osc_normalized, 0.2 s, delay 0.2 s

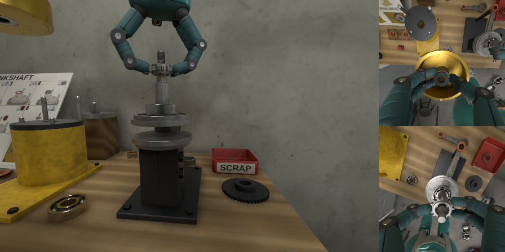R 459 13 213, 0 1 -100, 23 -97 -1, 31, tips 0 -25 129, 12 22 130, -12 23 130. L 427 205 303, 1 0 -100, -21 -98 0, 22, tips 0 21 144, 12 -18 146, -12 -18 146. Base. Head -5 8. Camera 188 -8 171, 99 -9 -14, -9 -100 0

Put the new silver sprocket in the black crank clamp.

[-0.004, 0.003, -0.091, 0.000, 0.000, 0.000, 0.74, 0.000, 0.000, 0.000, 0.000, 0.000, 0.000, 0.000, 0.000, 0.000, 0.000, 0.000, 0.000, 0.000, 0.000, 0.000, 0.89, 0.000, 0.000, 0.000, 0.000, 0.000, 0.000, 0.000, 0.000, 0.000, 0.000, 0.000, 0.000, 0.000, 0.000]
